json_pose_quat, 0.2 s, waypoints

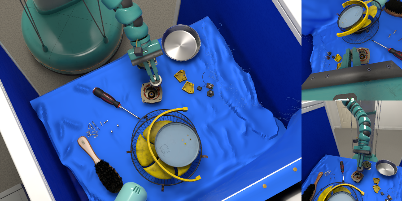R 701 113 142, 80 -2 -60, -12 -98 -14, 7. Camera 1124 -160 1638, -23 14 -96, 46 89 2
{"arm": {"position": [0.701, 0.113, 0.142], "rotation": [0.034, -0.891, 0.087, -0.445], "gripper": 0.007}}

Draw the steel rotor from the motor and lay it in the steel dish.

{"arm": {"position": [0.688, 0.133, 0.138], "rotation": [0.087, -0.890, 0.144, -0.425], "gripper": 0.000}}
